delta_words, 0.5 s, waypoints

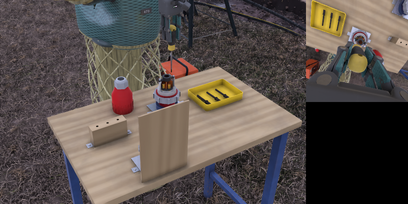R 59 576 1361, 2 100 -2, -85 1 -53, 31. Base. Camera 913, -1 54 84, 100 2 0

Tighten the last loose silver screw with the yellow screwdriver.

R left 10 up 1 near 5 tipnear 1 ccw 57 close 9 B500500500
